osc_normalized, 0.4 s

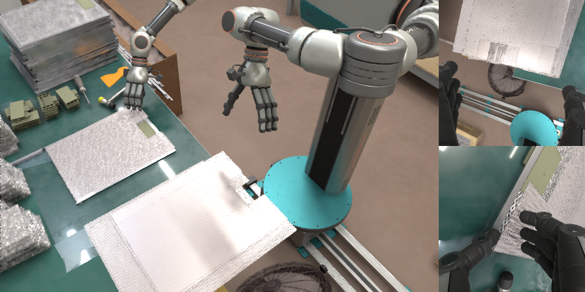R 616 -423 39, 43 41 -80, 58 55 60, 24, tips 0 -24 145, 23 18 146, 0 18 146, -23 18 146. L 503 95 334, 38 34 -86, 18 -94 -30, 126, tips 0 76 145, 23 -74 147, 0 -74 147, -23 -74 147. Base. Camera 968 642 1051, -37 -54 -76, -82 57 0

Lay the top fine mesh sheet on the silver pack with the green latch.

[-0.120, -0.113, 0.061, -0.028, 0.033, -0.009, 0.17, 0.000, -0.039, -0.001, 0.000, 0.025, 0.007, 0.000, 0.016, 0.009, 0.000, 0.030, 0.008, 0.000, 0.000, 0.000, 0.000, 0.000, 0.000, -1.00, 0.000, 0.000, 0.000, 0.000, 0.000, 0.000, 0.000, 0.000, 0.000, 0.000, 0.000, 0.000, 0.000, 0.000, 0.000]
